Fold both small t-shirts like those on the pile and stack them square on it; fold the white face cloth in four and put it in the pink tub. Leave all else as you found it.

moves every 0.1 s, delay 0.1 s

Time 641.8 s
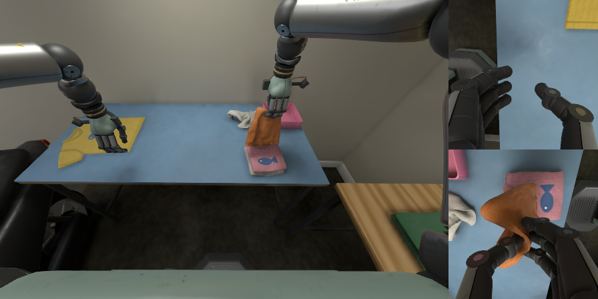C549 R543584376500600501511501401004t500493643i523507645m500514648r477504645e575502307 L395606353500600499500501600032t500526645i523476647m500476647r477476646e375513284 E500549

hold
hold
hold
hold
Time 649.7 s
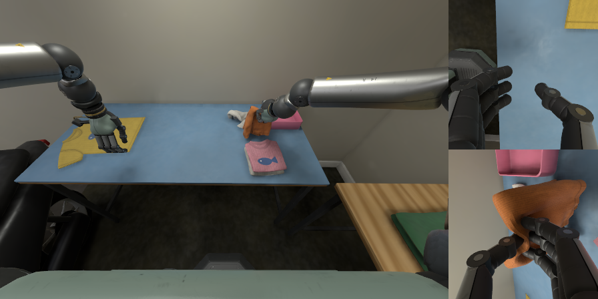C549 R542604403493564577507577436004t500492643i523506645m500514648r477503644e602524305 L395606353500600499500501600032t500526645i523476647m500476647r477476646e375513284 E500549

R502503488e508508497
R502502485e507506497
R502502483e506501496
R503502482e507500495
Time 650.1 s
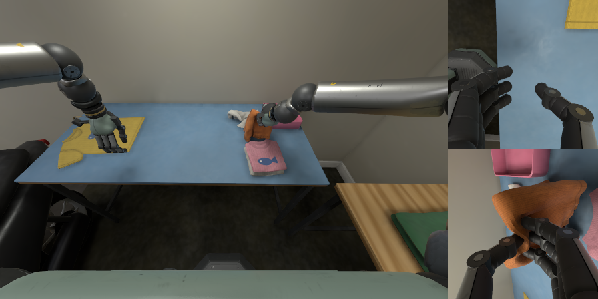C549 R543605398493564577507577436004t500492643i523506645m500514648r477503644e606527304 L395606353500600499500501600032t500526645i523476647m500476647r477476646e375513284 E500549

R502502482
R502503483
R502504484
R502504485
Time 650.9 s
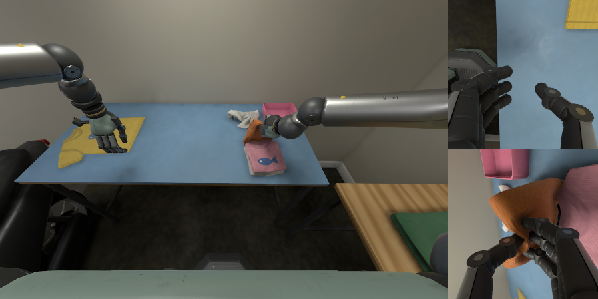C549 R544610385493564577507577436004t500492643i523506645m500514648r477503644e612528300 L395606353500600499500501600032t500526645i523476647m500476647r477476646e375513284 E500549

R502507485
R502507485
R501508485501500500500
R502508485e509515495
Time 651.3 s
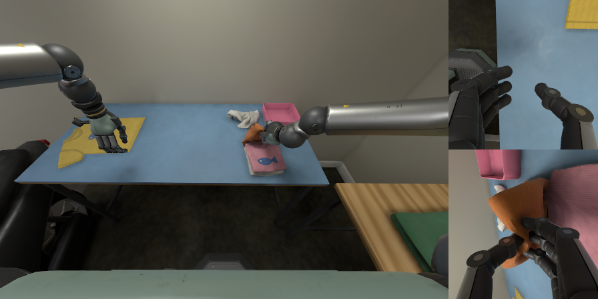C549 R545613379493563577507578437004t500492643i523506645m500514648r477503644e614530298 L395606353500600499500501600032t500526645i523476647m500476647r477476646e375513284 E500549

R502508485
R502508486501500501500
R501507486
R502507485501500500500
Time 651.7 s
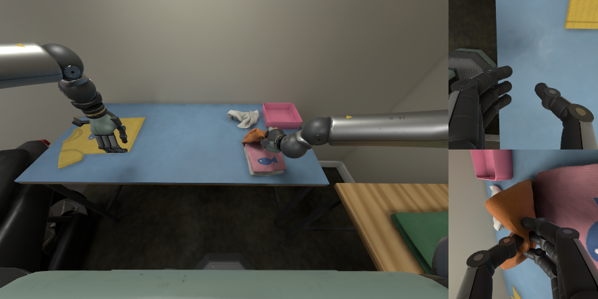C549 R545617373493562578506578438003t500493643i523506645m500514648r477503644e618535296 L395606353500600499500501600032t500526645i523476647m500476647r477476646e375513284 E500549

R502506486
R501507485
R501507484
R502507483e507511494
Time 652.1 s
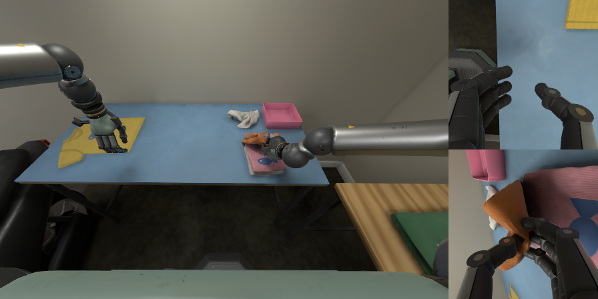C549 R546620366493562578506579439003t500493643i523506645m500514648r477503644e620538294 L395606353500600499500501600032t500526645i523476647m500476647r477476646e375513284 E500549

R502507483e509516492
R502507483
R502507484
R502507483
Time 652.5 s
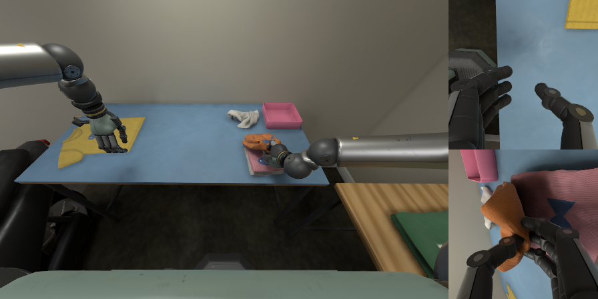C549 R547624360493562578506579439003t500493643i523506645m500514648r477503644e623543291 L395606353500600499500501600032t500526645i523476647m500476647r477476646e375513284 E500549

R502506483
R501506484e506510492
R502506486e507514489
R502506487e507511491
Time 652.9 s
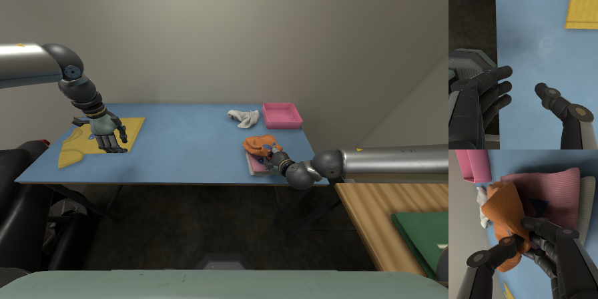C549 R547627353493562578506579439003t500493643i523506645m500514648r477503644e626546288 L395606353500600499500501600032t500526645i523476647m500476647r477476646e375513284 E500549

R502504488r500498499e504506493
R500503490e504506495
R500503492e504508494
Re502506496
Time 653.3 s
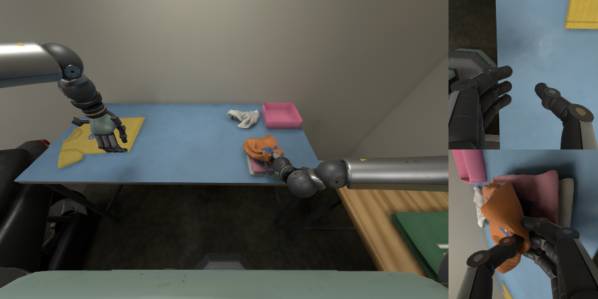C549 R548629349493562578506579439003t500493643i523506645m500514648r477503644e629550284 L395606354500600499500501600032t500526645i523476647m500476647r477476646e375513284 E500549

hold
hold
hold
R501499499
hold
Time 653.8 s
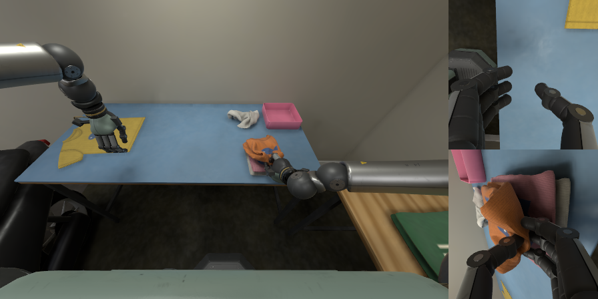C549 R548629348492562578506579439003t500493643i523506645m500514648r477503644e629552283 L395606353500600499500501600032t500526645i523476647m500476647r477476646e375513284 E500549

hold
L506500500500500499500t500501500i500498500m500498500r500498500
L513501501
L518503501500500499500t500503500i500497500m500497500r500497500
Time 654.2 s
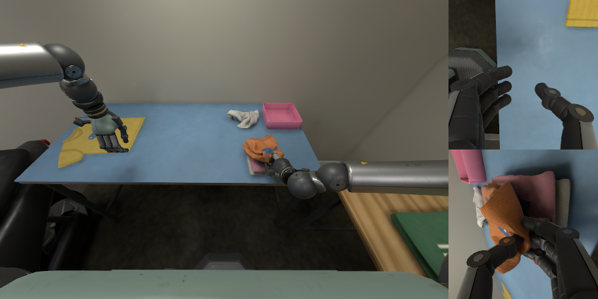C549 R548629348492562578506579439003t500493643i523506645m500514648r477503644e630552283 L397606354501600499500501600033t500526645i523476647m500476647r477476646e376513285 E500549

L521503502500500498500t500501500i500499500m500499500r500499500
L526503503t500503500i500497500m500497500r500497500
L529504503500500498500t500501500i500499500m500499500r500499500e506508512
L531505503t500504500i500497500m500497500r500497500e507510514
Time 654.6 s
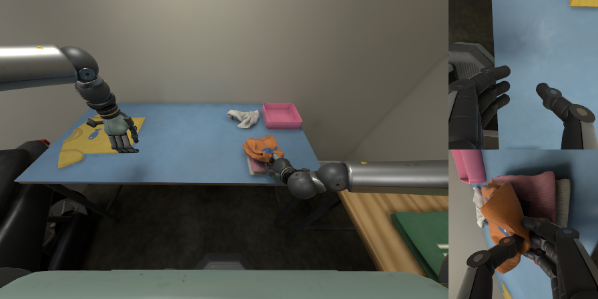C549 R548629348492562578506579439003t500493643i523506645m500514648r477503644e630552283 L407608355503600499500501600037t500528645i523473647m500473647r477473647e378513288 E500549

L532505504501500498500t500501500i500499500m500499500r500499500e511505515
L536505505t500504500i500497500m500497500r500497500
L539506504500500498500t500501500i500499500m500499500r500499500
L541506504500500498500t500504500i500496500m500496500r500496500
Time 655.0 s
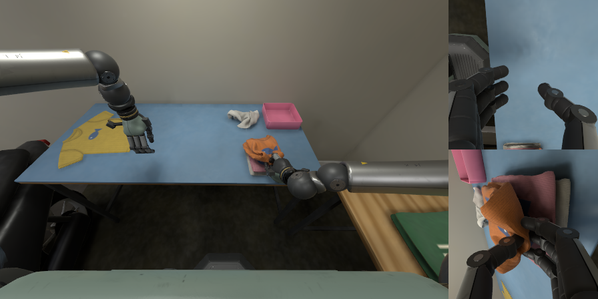C549 R548629348492562578506579439003t500493643i523506645m500514648r477503644e630552283 L422611357505600500500500600042t500531645i523471647m500471647r477471647e382516294 E500549

L540506505500500498500t500501500i500499500m500499500r500499500
L541506505t500504500i500496500m500496500r500496500
L541507505501500498500t500501500i500499500m500499500r500499500
L542507505t500504500i500496500m500496500r500496500
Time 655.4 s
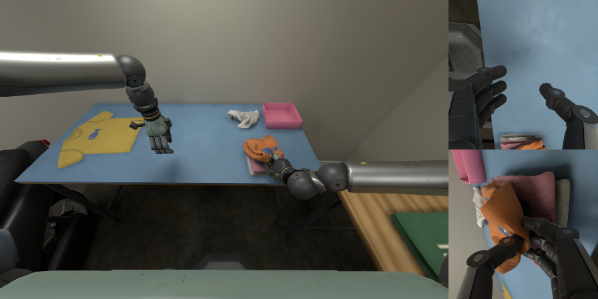C549 R548629348492562578506579439003t500493643i523506645m500514648r477503644e629552283 L440614360508600499500501600047t500533645i523468647m500468647r477468647e390518302 E500549

L542507505500501498500t500501500i500499500m500499500r500499500e528503518
L542506506500501498500t500504500i500496500m500496500r500496500
L540506505500500498500t500501500i500499500m500499500r500499500
L539506505t500505500i500496500m500496500r500496500
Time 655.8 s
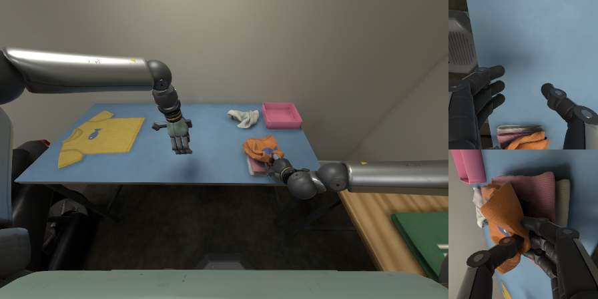C549 R548629348492562578506579439003t500493643i523506645m500514648r477503644e629552283 L459617362510599499501501600052t500535645i523466647m500466647r477466647e402519309 E500549

L537506504501500498500t500502500i500499500m500499500r500499500
L536506504501500498500t500505500i500496500m500496500r500496500
L533505504500500498500t500501500i500499500m500499500r500499500
L530504504500500498500t500504500i500496500m500496500r500496500
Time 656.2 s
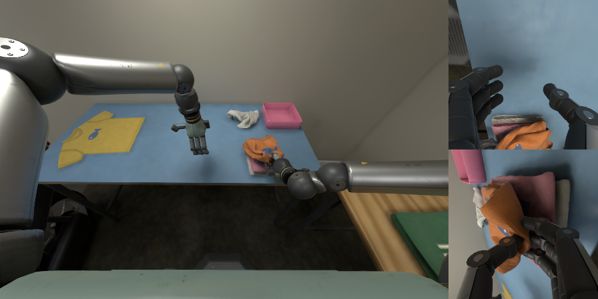C549 R548629348492562578506579439003t500493643i523506645m500514648r477503644e629552282 L476620365513599499501500600058t500538645i523463647m500463647r477463647e413523315 E500549

L529504503501500498500t500501500i500499500m500499500r500499500
L525504503501500498500t500504500i500496500m500496500r500496500
L522504502500500498500t500502500i500499500m500499500r500499500
L517502502500500498500t500505500i500496500m500496500r500496500
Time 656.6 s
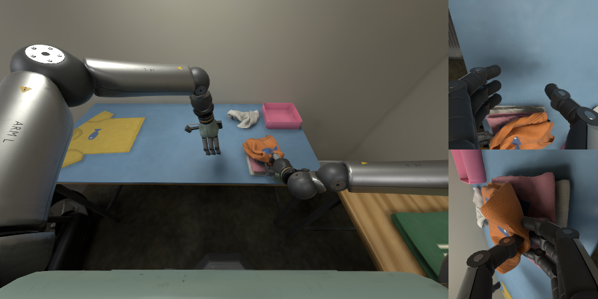C549 R548629348492562578506579439003t500493643i523506645m500514648r477503644e629552282 L488623366515599500501500600062t500541645i523461647m500461647r477461647e422526319 E500549

R499499499 L513501501501500498500
L507501500i500497500r500497500
hold
hold
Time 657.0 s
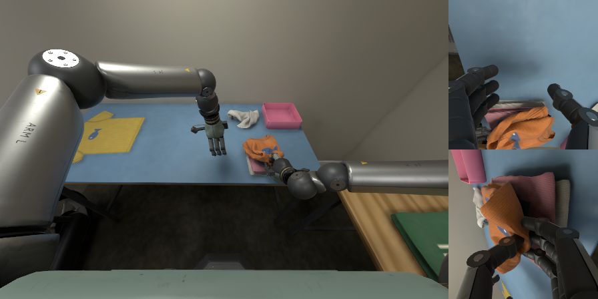C549 R548629348492562578506579439003t500493643i523506645m500514648r477503644e629552283 L493623367517599500501500600069t500545645i523458647m500458647r477458647e426527320 E500549

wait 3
L498499499e502498500
Le502498500
L498499499
hold
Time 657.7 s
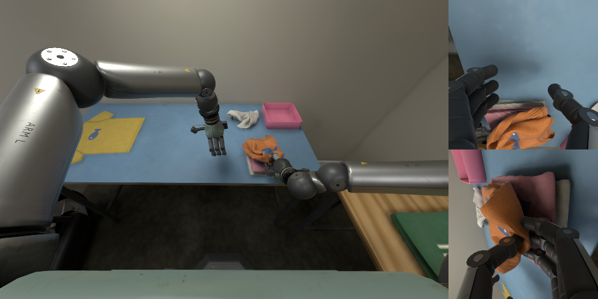C549 R548629348492562578506579439003t500493643i523506645m500514648r477503644e629552282 L493624367517599500501500600069t500545645i523457647m500458647r477457647e426527319 E500549

hold
hold
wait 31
R499500497
R498500496
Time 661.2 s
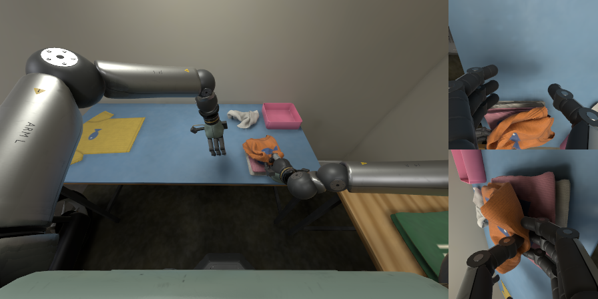C549 R548629348492562578506579439003t500493643i523506645m500514648r477503644e629552283 L492624367517599500501500600069t500545645i523457647m500458647r477457647e426527319 E500549

R498500495
R498500493
R498500492500501499500
R498500492
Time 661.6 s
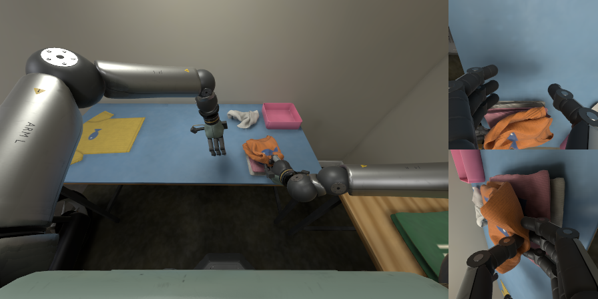C549 R547630346493562578506579439003t500493643i523506645m500514648r477503644e629552282 L492624367517599500501500600069t500545645i523457647m500458647r477457647e426527319 E500549

R498501493
R499501493
R499500494500501500500
R499500495
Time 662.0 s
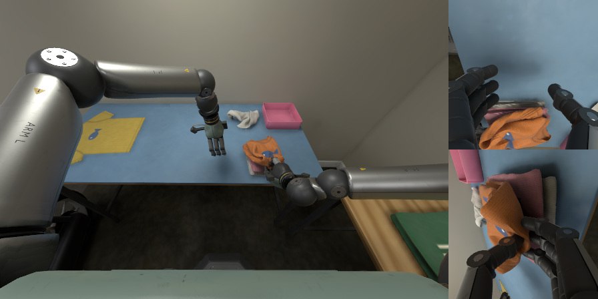C549 R547630343494562578506579438003t500493643i523506645m500514648r477503644e629553283 L492624367517599500501500600069t500545645i523457647m500458647r477457647e426527319 E500549

hold
hold
R499499499
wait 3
R498499499
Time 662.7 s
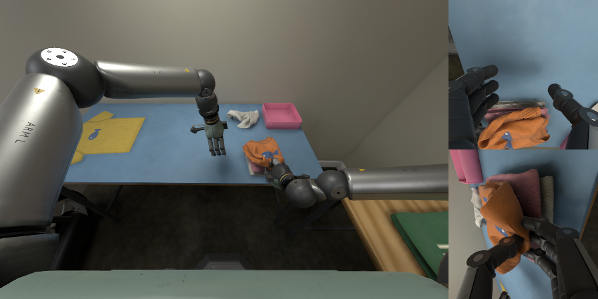C549 R546630342494562578505579438003t500493643i523506645m500514648r477503644e629553283 L492624367517599500501500600069t500545645i523457647m500458647r477457647e426527320 E500549

hold
hold
hold
R499500498t500510496i500496499r500499500
R499499498499500500500t500504498i500499500m500492497r500503501
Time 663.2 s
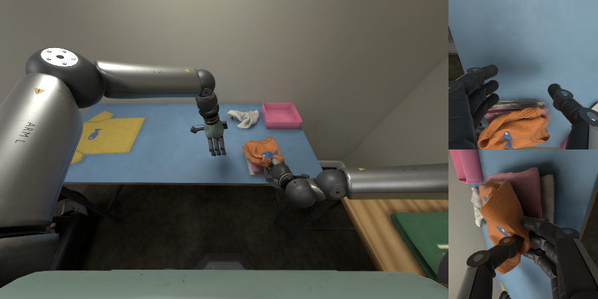C549 R546630342494562578505579438003t500493643i523506645m500514648r477503644e629554283 L492624367517599500501500600069t500545645i523457647m500458647r477457647e426527319 E500549

Rt500494501i500506501m500499498r500509502
R500499499499500500500t500495501i500504501m500497498r500507502
R500500499498500500500t500492502i500508501m500500499r500510502
Ri500503501m500499499r500504501
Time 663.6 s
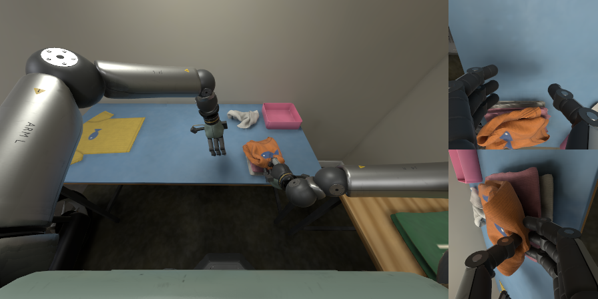C549 R546630342494563578505578438007t500489644i523510646m500513647r477509646e628554284 L492624367517599500501500600069t500545645i523457647m500458647r477457647e426527319 E500549

R500499500499500500500t500492500i500505500m500503499r500505500
R500498499499500500500t500498500i500501500m500501500r500501500
R500498499499500500500t500497500i500504500m500504501r500504500
R500499499499500500500t500499500i500502500m500502501r500502500
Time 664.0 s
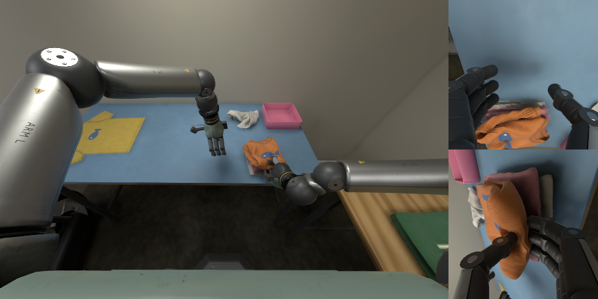C549 R546630342494564576505577436014t500482645i523514647m500515646r477514647e628554285 L492624367517599500501500600069t500545645i523457647m500458647r477457647e426527319 E500549

R500498499499500500500t500496500i500505500m500505500r500505500
R500498499498500500500t500499500i500501500m500501500r500501500
Rt500496500i500504500m500504500r500504500
R499499499499500499500t500494500i500506500m500506500r500506500
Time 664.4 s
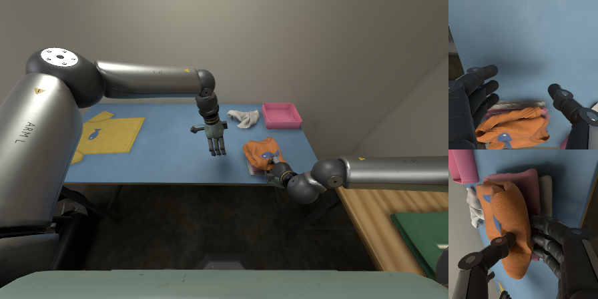C549 R547630342493566575505575434020t500480645i523518647m500518647r477518647e627553286 L492624367517599500501500600069t500545645i523457647m500458647r477457647e426527320 E500549

R498498498497500499500t500490500i500510500m500509500r500510500
R499497496494500500500t500489500i500511500m500510500r500511500
R500497493493500500500
R500497490493501499500
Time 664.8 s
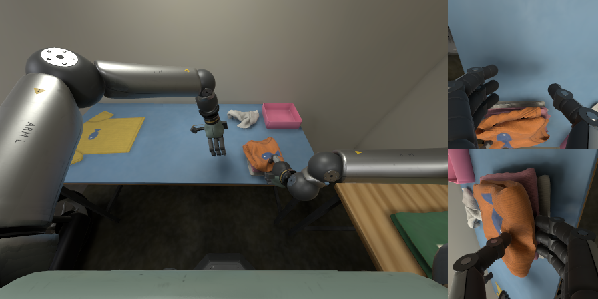C549 R547629341493570571506572430035t500473645i523526647m500526647r477526647e625551289 L492624367517599500501500600069t500545645i523457647m500458647r477457647e426527319 E500549

R500497489493501499500
R500497489493500499500
R500496488493500499500
R499495489493500499500
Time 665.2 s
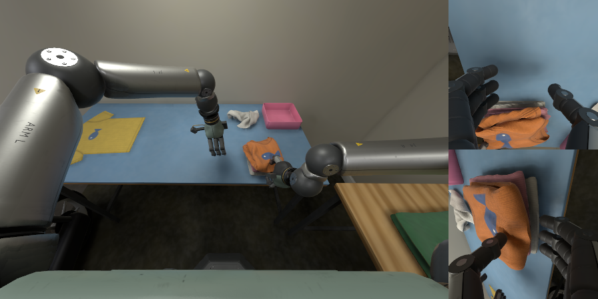C549 R547629337494577564506564423044t500468645i523531647m500530647r477531647e622547293 L492624367517599500501500600069t500545645i523457647m500458647r477457647e426527319 E500549

R499495492493500499500
R500495494493500499500
R500494497492500500500
R500492498492500500500e498486500
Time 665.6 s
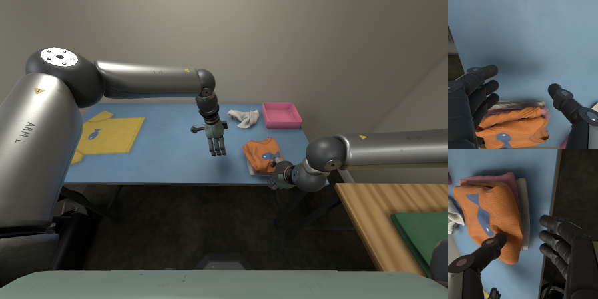C549 R548627333495583555507555417044t500468645i523531647m500530647r477531647e620543294 L492624367517599500501500600069t500545645i523457647m500458647r477457647e426527319 E500549

R500488499492500499500e496480501
R499485499491500499500e495479501
R499483499491500499500e497477499
R500483499491500499500e497476498
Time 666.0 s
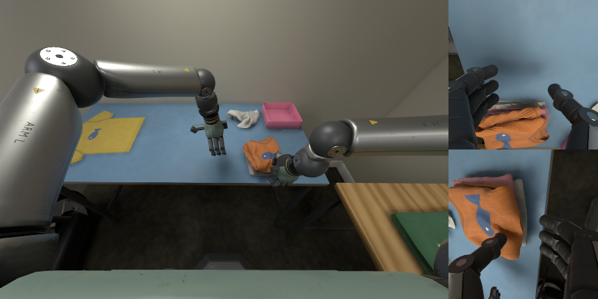C549 R548622333496590544507544410044t500468645i523531647m500530647r477531647e619535294 L492623367517599500501500600069t500545645i523457647m500458647r477457647e426527319 E500549

R500482500491500500500e495480498
R500482500491500500500e495481498
R500484500492500499500e495482499
R500486500492500499500e492485501
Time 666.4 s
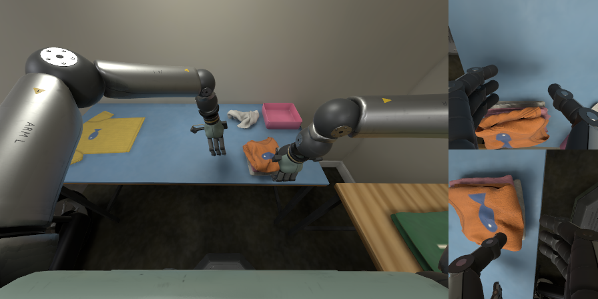C549 R548615333497595531507531405044t500468645i523531647m500530647r477531647e618526292 L492624367517599500501500600069t500545645i523457647m500458647r477457647e426527319 E500549

R500488500491500499500e492486502
R499491500492500499500e492488503
R499494499495500500500e494493502
hold
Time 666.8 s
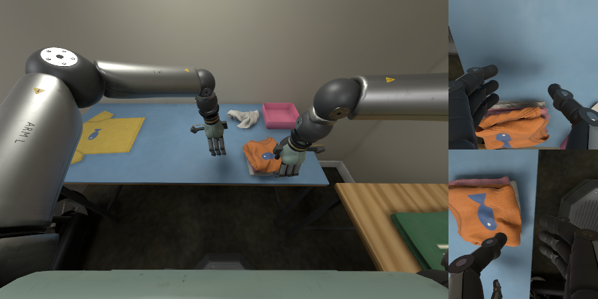C549 R549610333498598519508519402044t500468645i523531647m500530647r477531647e615519293 L492624367517599500501500600069t500545645i523457647m500458647r477457647e426527319 E500549

hold
hold
B500502500
B502506500
